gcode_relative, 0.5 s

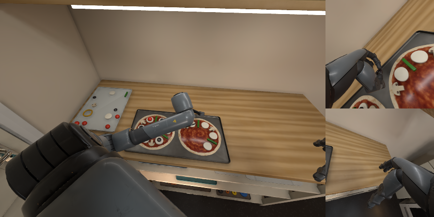R 488 -224 1094, 0 0 -100, 99 -12 0, 96, tips 17 -13 122, 29 106 123, 6 107 125, -18 107 121. L 540 226 904, 0 0 -100, -94 -33 0, 7, tips 17 -29 107, 25 -60 109, 6 -44 69, -13 -41 62. Base. Head 38 48. Camera 113 48 1451, 53 41 -74, 62 -79 0

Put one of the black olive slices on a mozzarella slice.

T2 G91 G1 X27.2 Y-94.0 Z-7.6 A0.2 B0.0 C-6.0 S3.9
